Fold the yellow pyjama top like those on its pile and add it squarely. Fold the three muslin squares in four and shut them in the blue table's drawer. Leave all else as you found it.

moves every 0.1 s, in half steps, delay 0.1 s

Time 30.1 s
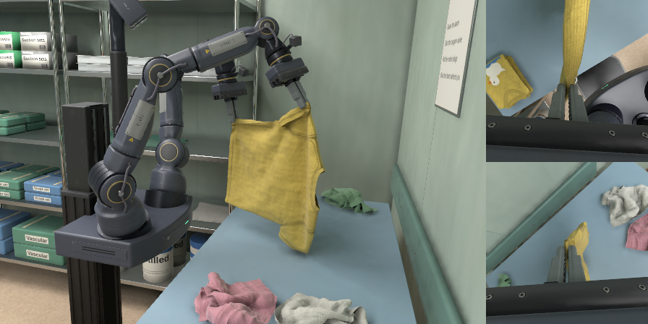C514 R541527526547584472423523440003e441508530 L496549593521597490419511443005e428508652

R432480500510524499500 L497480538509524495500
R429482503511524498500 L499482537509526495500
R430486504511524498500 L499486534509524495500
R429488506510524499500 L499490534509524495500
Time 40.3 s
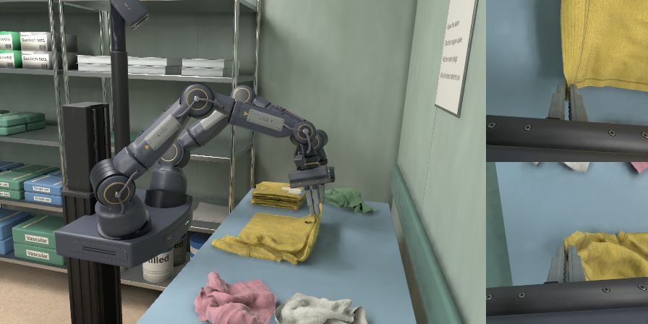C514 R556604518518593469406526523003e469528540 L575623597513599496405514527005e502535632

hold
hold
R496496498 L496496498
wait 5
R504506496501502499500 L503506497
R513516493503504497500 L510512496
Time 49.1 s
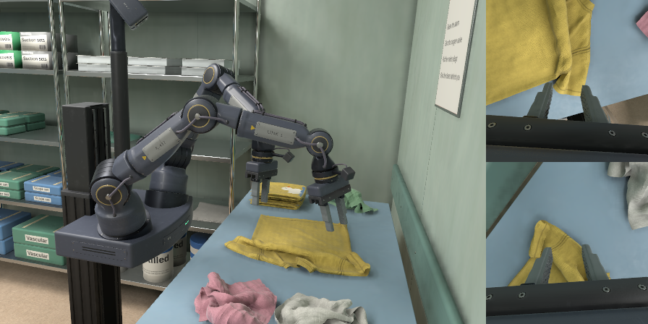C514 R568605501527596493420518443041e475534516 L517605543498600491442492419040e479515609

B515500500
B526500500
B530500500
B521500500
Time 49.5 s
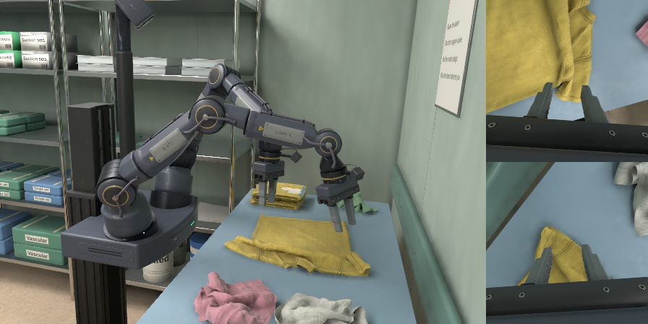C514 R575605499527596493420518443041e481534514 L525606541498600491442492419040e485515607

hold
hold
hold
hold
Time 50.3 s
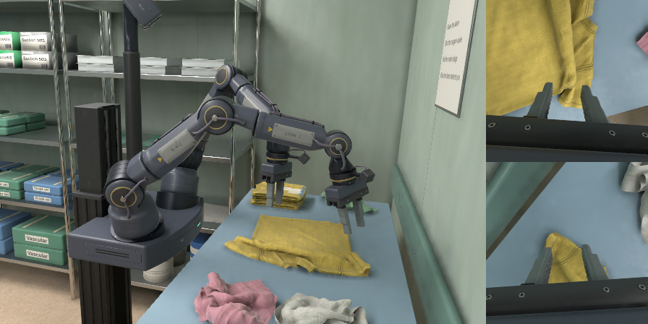C514 R578605498527596493420518443041e486534513 L528606540497600492442492419040e490515606

hold
hold
R497504503501504501500 L496504498499506499500
R496510504501508501497 L493510495496514498500
R494516505503514503500 L493516493494522497500
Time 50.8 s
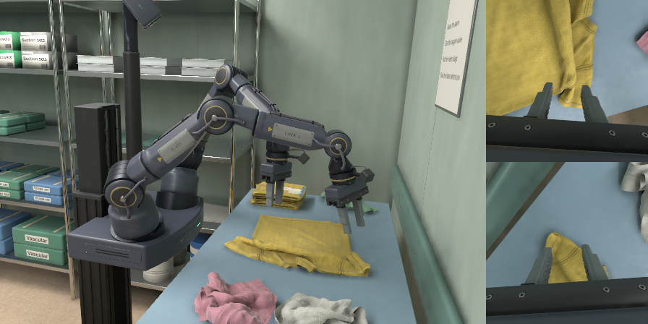C514 R578606498526596493419518444041e486534513 L528606540498600491440492420040e490515606

R494520508504518504500 L490520490493528495500
R494522508504518504500 L488522490493532495500
R494522508505518506500 L488524490493532495500
R493522510505518506500 L489522488493532495500
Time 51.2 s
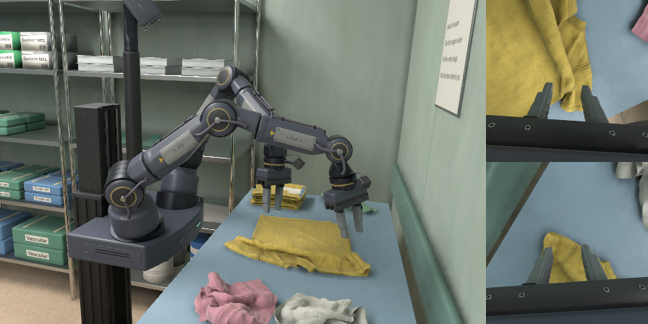C514 R577610499523597492413517455038e488536515 L526610538498599487425490434040e492516607

R493522507504518504500 L490522490492532497500
R494522508503518506500 L489522491492530497500
R494522508503518506500 L488522490492530494497
R494522508504518504500 L489522488493532495497
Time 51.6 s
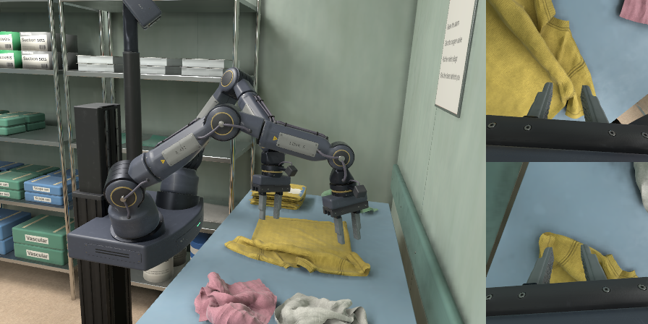C514 R576616501516598492406513469038e491540517 L524616535497598481410489457040e496519607

R491522508505518506500 L489522488493532495500
R493522507505518506500 L490522490493530495500
R494522508504520504500 L488522490493532495500
R494522508504520504500 L488522490492532497500
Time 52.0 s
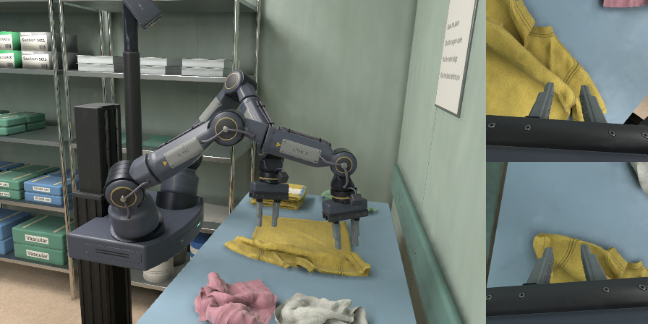C514 R575621502512599494402511481038e493543517 L522621533496597477403491477037e499521607

R494522508504518504500 L486522488490530495500
R494522508504518504500 L488522490493530495500
R493522510505518506497 L488522490493532495500
R493522510505518506500 L489522491493532495500
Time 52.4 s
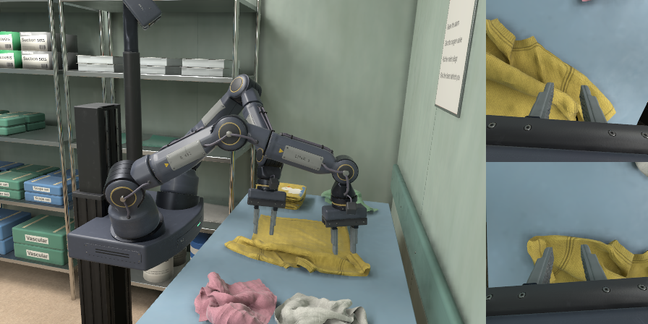C514 R575626504508600495400507496038e495547518 L520626530493596473400493501037e503525607

R494522508504518504500 L488524490493530495500
R494520508504518504500 L488522490492530497500
R494522508504518504500 L488520490492530497500
R494518505504514504500 L490516493493524495500
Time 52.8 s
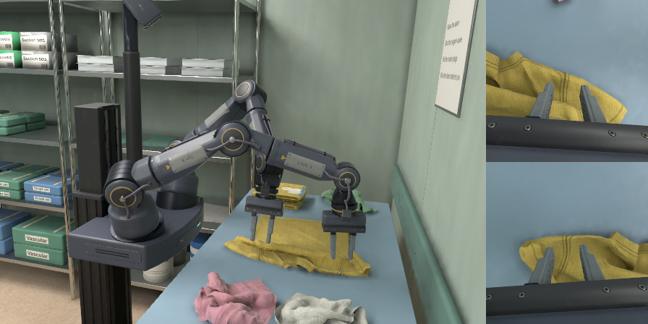C514 R573631506503600498401503510035e497551518 L518631528489595470403497525037e508530607

R494512505503510503500 L492512494496518496500
R496504504501506501500 L496506498499510499500
hold
hold
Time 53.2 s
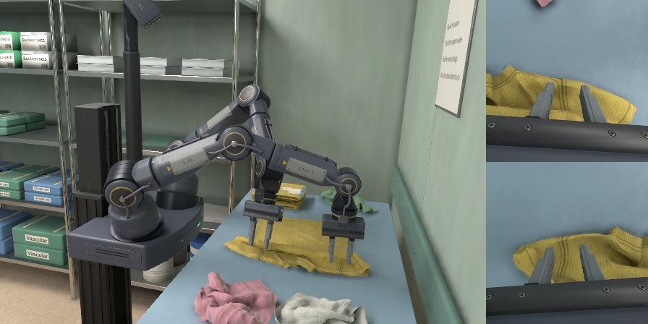C514 R573634507500600500402500518035e498553518 L517634526487594469408500539037e511533607

L497498500
R499500501 L497500500
R499512501 L497510500
R499524501 L499522501
R499530501 L500528500
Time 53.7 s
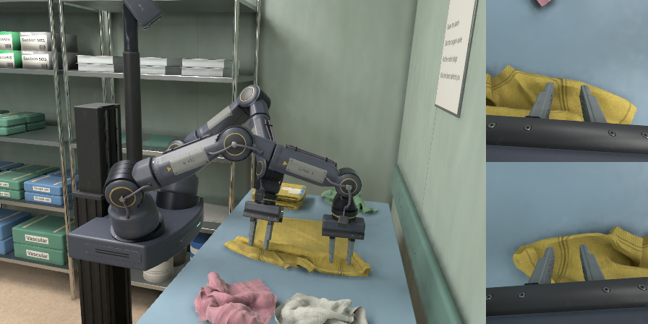C514 R573635507500600500402500519035e498554518 L517635526487594469408500539037e511533607

R500528503 L499526501
R499518501 L499514501
L499504501499500499500
hold
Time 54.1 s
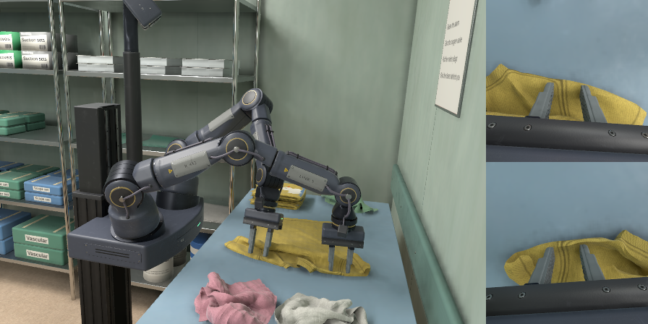C514 R573641507500600500402500518035e499557518 L517640527487594469408500539037e513536605

hold
hold
R497500500 L499500499
R497504500 L499502499
R499506501 L497504500
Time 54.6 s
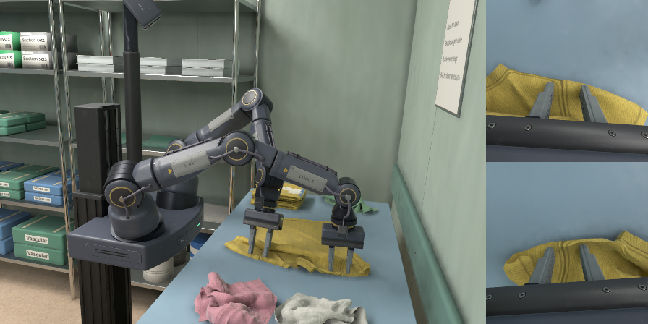C514 R573641507500600500402500518035e499556518 L517641526487594468408500539037e513536605

R499506501 L497504500500500500497
R499506501 L496504498500500500509
R496506501
R496506501
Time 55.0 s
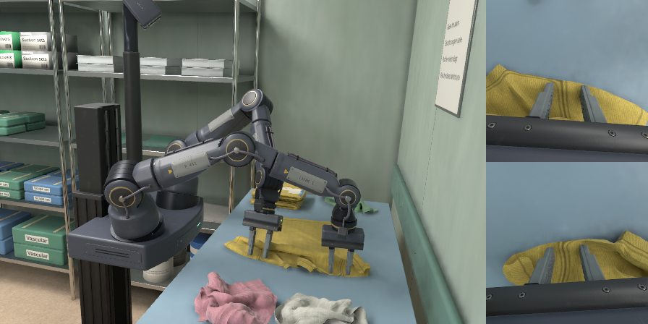C514 R573642507500600500402500518035e500557518 L516641526487594468408501539037e513536604

L500502500
hold
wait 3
R497506500500500500492 L499502501500500500492
hold
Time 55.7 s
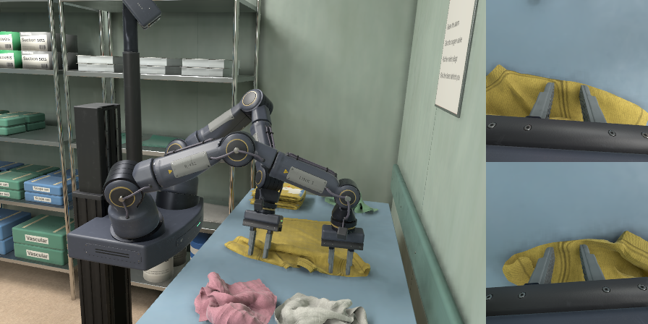C514 R573642507501600500402500518035e500557518 L517641526487594468408500539036e513536604

L497504500
hold
hold
hold
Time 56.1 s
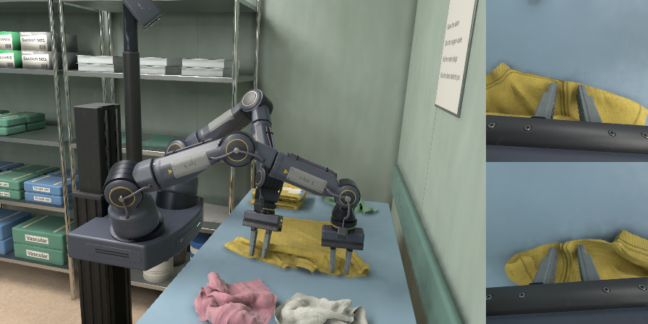C514 R573642507501600500402500518027e500557518 L516641526487594468408500538028e513537604

R496506501499500501492 L499504501500500500492
hold
R499506501500500500500
hold
R497506500500500500493 L499504501500500500492
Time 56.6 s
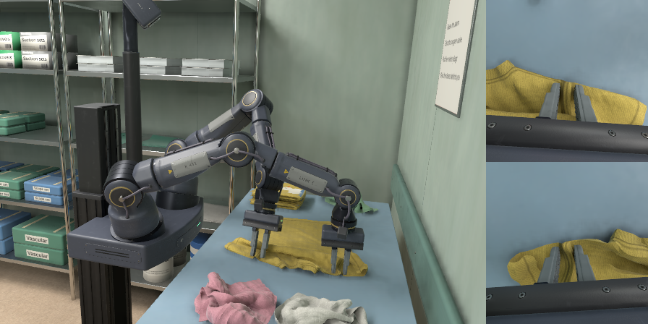C514 R573642507500600500402500518020e500558518 L516641526487594468408501538020e513537604

hold
hold
hold
R496506501500500500493 L499504501501500501494
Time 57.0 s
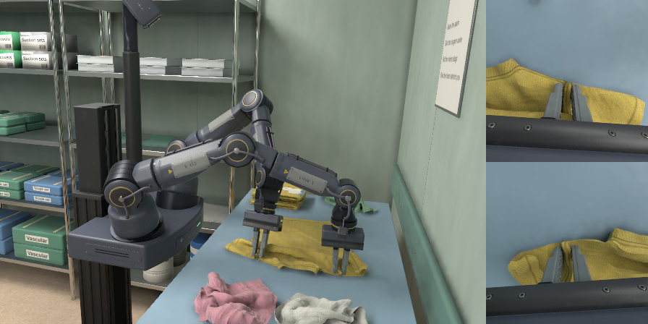C514 R573642507500600500402500518013e500558518 L517641526487594468408501538013e514537604

R496506501500500500493 L499504501501500501494
hold
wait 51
R496498501501502501500 L496496501500498500500
R494488500 L493488501499496499500
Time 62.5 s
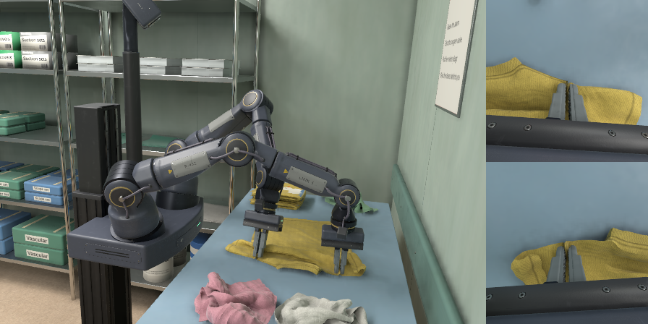C514 R573642507501600500402501518004e500557518 L517641526486594468408500538005e514537605

R493474498500504500500 L489476497499494499500
R489464497500506500500 L487466495499492499500
R487464495500508500500 L486466494499490501500
R489470494500508500500 L486472491499490501500
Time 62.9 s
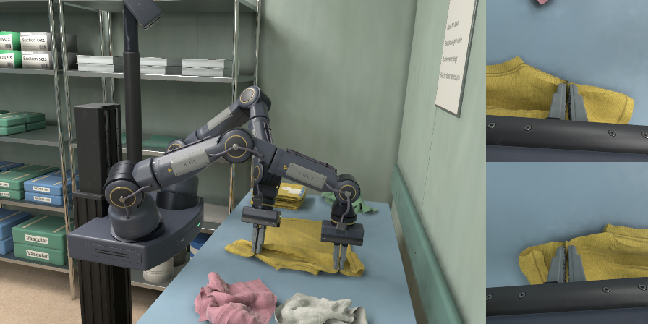C514 R572637506500600500403500522004e498553518 L515636525489593466406501533005e510532605

R488476492500506500500 L486480491499492501500
R485484492500506500500 L485486490497492500500
R483492491 L483492488
R481496488 L481498485
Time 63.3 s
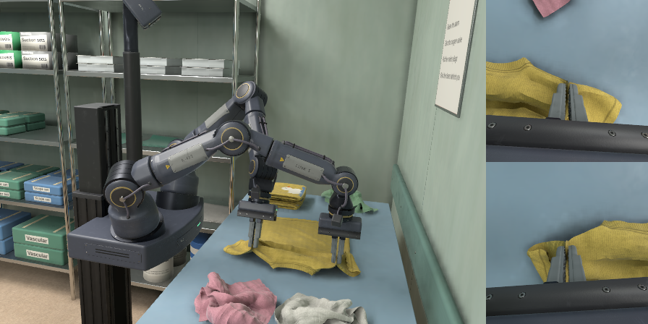C514 R570633505500600500404500527004e496549518 L512632523490593465404500528005e507529605

R479498484 L477500481
R478500482 L474500478
R475500482 L474500478
R478498482 L477500478
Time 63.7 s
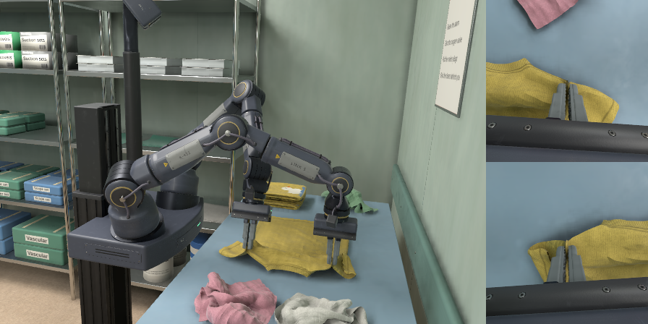C514 R566633502500600500404500527004e494545516 L508632519490593464404501527005e506529601

R481498485 L478500479
R486502485 L484502482
R489510488 L486508485
R490516490 L489516485
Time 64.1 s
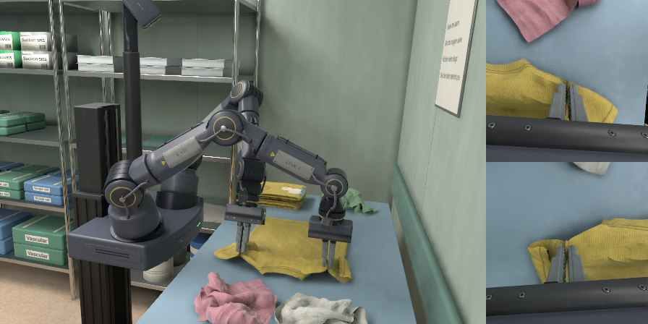C514 R562633498500600500404500527004e492542514 L504633514490593464404501527005e504529596

R492524491 L491524487
R495530491 L492528488
R496528493 L495524491
R497520494 L496520496
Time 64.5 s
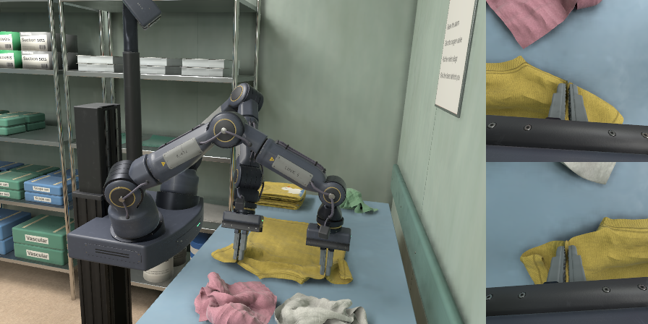C514 R561638496500600500404500527004e493544513 L502638511490593464404501527005e504531591

R499508499
R499500501
hold
L499500501
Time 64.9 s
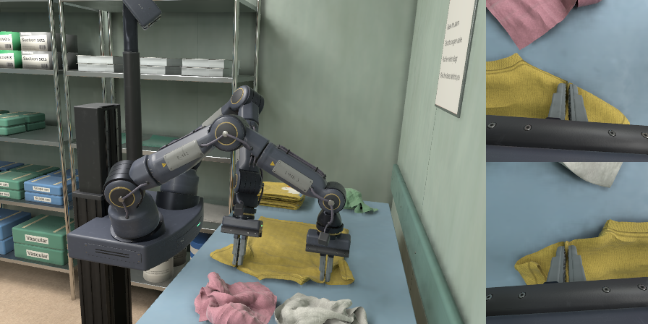C514 R561641495500600500404500527004e494545513 L502640510490593464404501527005e505533589

hold
hold
R497502500 L499502499500498500500
R499506499 L499506499500498503500
L499504499
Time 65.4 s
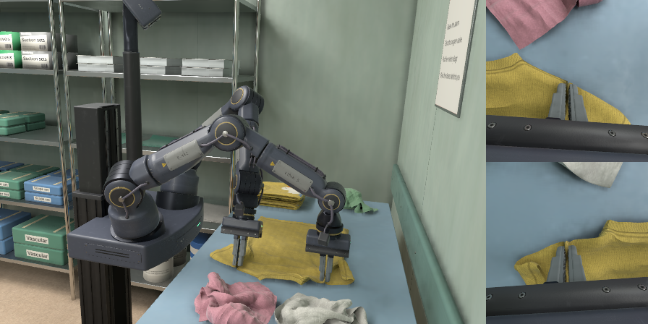C514 R561641495500600500404500527004e494545512 L502641510490593464404500527005e505533589

hold
hold
R499500501500500500512 L499500501499500499512
R501500499 L494500503
R506498497500500500522 L490500504500500500522
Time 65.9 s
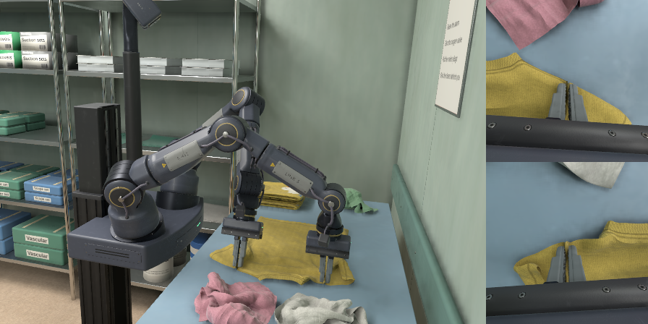C514 R561642494500600500404500527004e494546512 L502641510490593464404500526005e505534589

R509498498 L487500504
R510500499500500500517 L487498504500500500524
R510500499 L487500504
R509498498 L488500505
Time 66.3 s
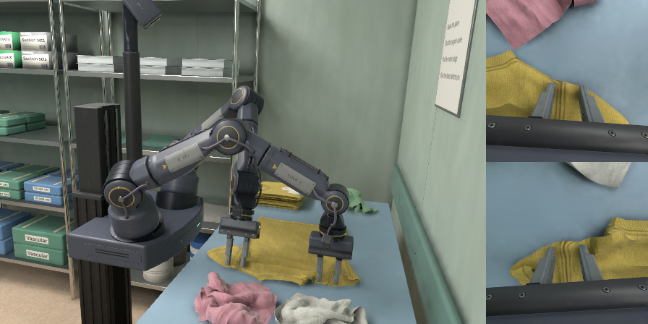C514 R563642494500600500404499527036e495548512 L500641510490593464404500527037e504533589

R504498499
R501500501 L496500501
hold
R499502501
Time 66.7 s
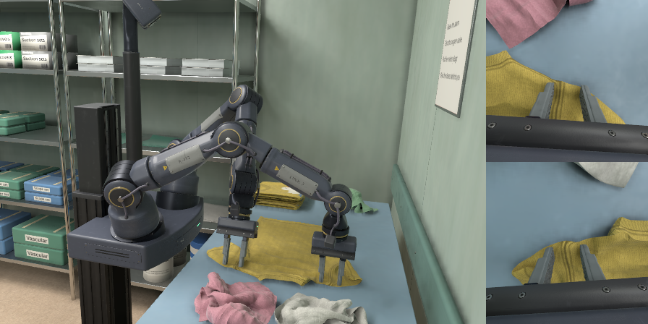C514 R564642493500600500404499527036e496550511 L498641511490593464404500526037e503532588

hold
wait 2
R499482501 L497484503
R499464501 L498466504
R500446503499502499500 L500450508
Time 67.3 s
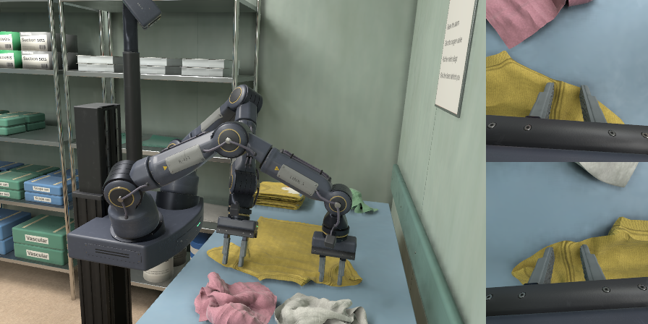C514 R564641493499600501404499527036e495549512 L498640511490593464404500527037e503531589

R498438504 L501442510501502499500
R498448504499502499500 L505448512
R500466503499502499500 L508460514504500499500
R501474504499504499500 L512464519507500499500
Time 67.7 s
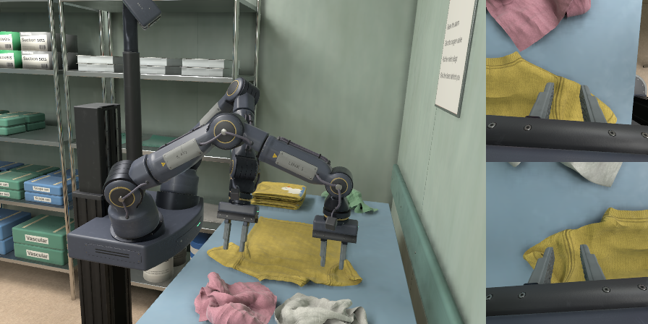C514 R564630494500600500404501528036e493544512 L499629513490593465404500527037e501526595

R501476504 L515468519507500499500
R501476504500504497500 L519468523506500497500
R501478504500504497500 L520468528506500497500
R501480504499504499500 L523468531506500497500
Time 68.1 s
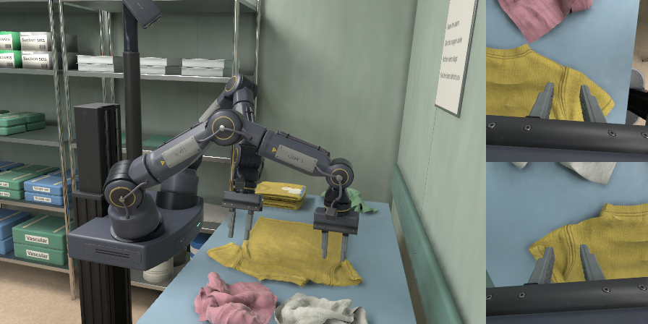C514 R565625494502600499405502531036e491542513 L502622517491595469404500527037e499523600

R503480506499504499500 L527470535507500499500
R503480506 L531470537507500499500
R504482504500502497500 L532474538506500497500
R504482504500504497500 L537476542506500497500
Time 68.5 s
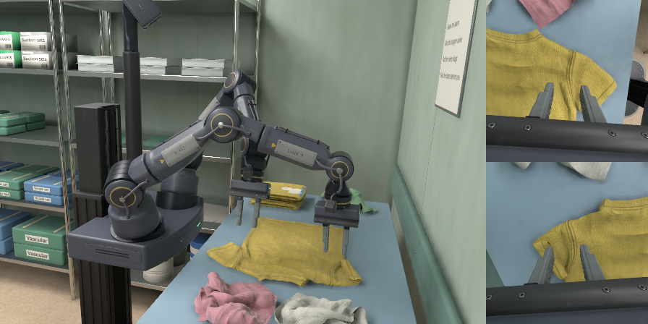C514 R566620495503600499406503533036e491540514 L508615524492596474404500527037e498521607

R503484506500504497500 L541476547506500497500
R504486504499504499500 L542476548506500497500
R503486503499504499500 L548476551507500499500
R504488504500504497500 L550480554507500499500
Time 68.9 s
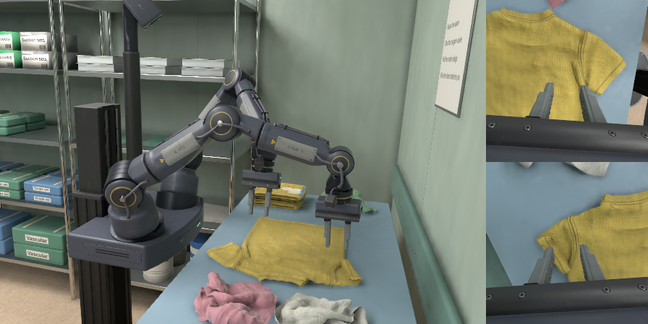C514 R567617496505600498407505536036e490540515 L517610534494597478404500527037e497519614

R504488504 L552482556506500497500
R505488506499504499500 L554482559506500497500
R504490507499504499500 L558484563506500497500
R505492506500504497500 L561486566507500499500
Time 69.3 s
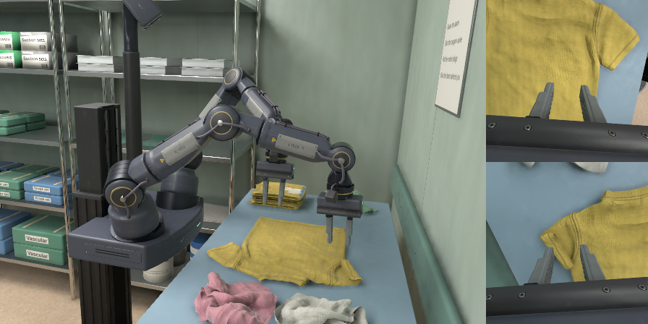C514 R569615497506600498408506538036e490539515 L529606546495598482404500527037e497518621

R507492505 L565486568507500499500
R507494505500504497500 L567488569506500497500
R505494506 L572492575506500497500
R507496507499504499500 L573494576506500497500
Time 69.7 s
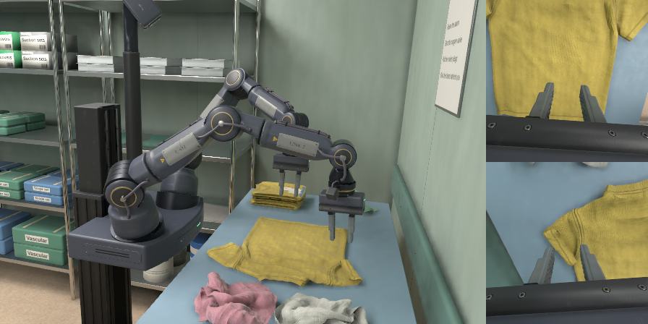C514 R571614498507600498409508541036e491540516 L543604561496599487404500527037e498520627

R507498507 L574496574506500497500
R504498504500502500500 L563496562506500497500
R501498501501502499500 L544498544
R500498500 L520498522
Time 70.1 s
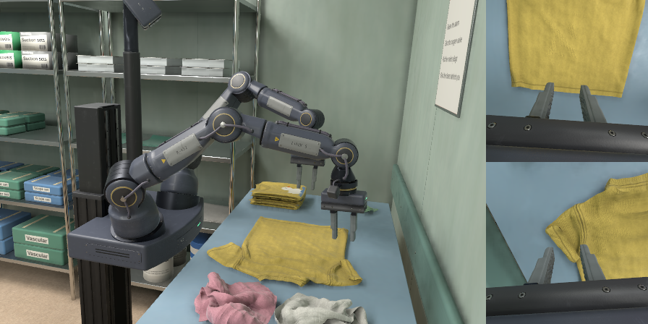C514 R572613500508600497410508543036e492541517 L559603577497600491404500527037e501523630

L505498509501500499500
hold
hold
hold
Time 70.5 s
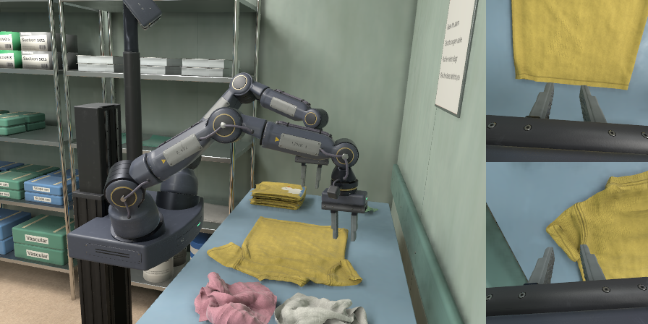C514 R573613500508600498410509543036e492541517 L562603581497600492404500527037e502523631

hold
L497498497
hold
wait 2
R499502499497496500500 L504508499
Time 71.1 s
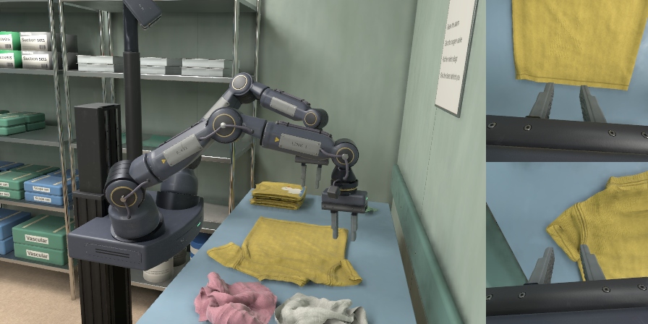C514 R573613500508600498410509543036e492541517 L562603580498600492404500527037e502523631

R503508497496492501500 L516518499501500499497
R506516497494488503500 L527530500
R507522496493482504503 L534538498504498499500
R509524495491480502500 L538542500
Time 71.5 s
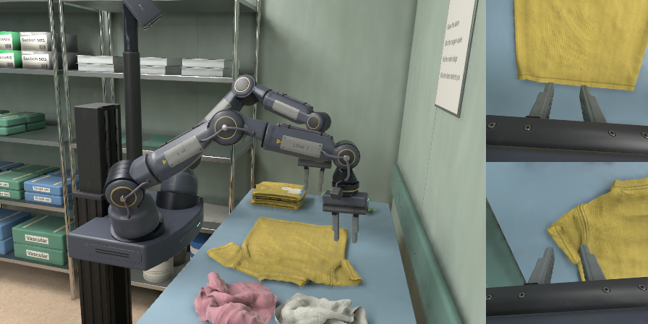C514 R574615499508600495408509538036e493543517 L565606580498600493404500528037e505526629

R507524493491480502500 L537542499503500497500
R506522495493482504500 L538542500503500497500
R507522496491482505500 L537540499
R509522495490480504500 L538542500504500499500
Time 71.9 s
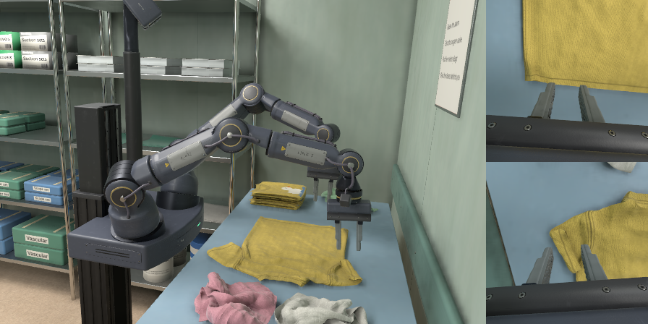C514 R576620498506599490403508523039e496549518 L574616580499600495404500527034e512533625

R509524495491480502503 L538542500504500499496
R507522493491482502500 L537540499
R509522495493480504500 L538542500503500497495
R507522496493482504500 L538540500
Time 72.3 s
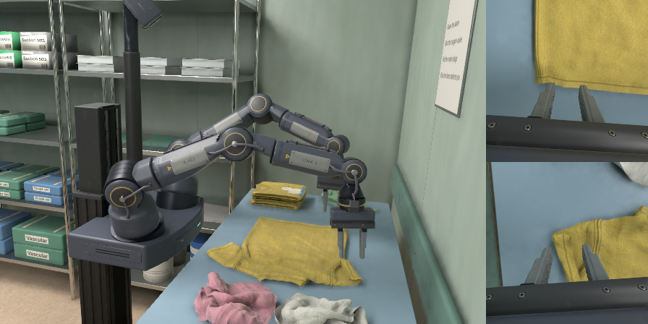C514 R578626497505599484401506508042e499554519 L583626580499600497404499527034e519542621

R506522495491482502500 L537540499503500497500
R506516495493484501500 L530532500
R503510497496488501500 L518522499501500499500
R499506499 L508510500
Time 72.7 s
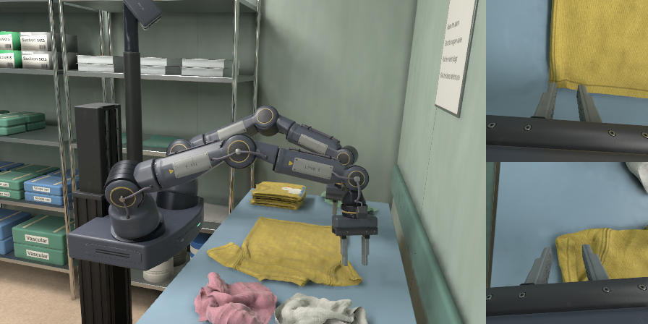C514 R581630496505598479400504495042e501559519 L591634580500600499404500527029e524552616

hold
R497498500
hold
hold
R497504500 L499502499
